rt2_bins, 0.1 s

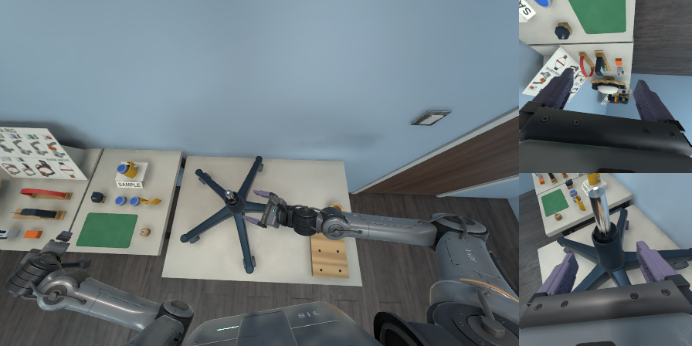R 340 2 316, 44 75 -50, 86 -50 0, 92. L 286 691 317, 35 61 -71, -87 50 0, 94. Base. Head -8 69. Camera 215 -8 966, 36 -5 -93, -14 -99 0

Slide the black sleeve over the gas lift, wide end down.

0 127 126 131 128 128 128 7 128 128 128 128 128 128 0 128 128 128 128 128
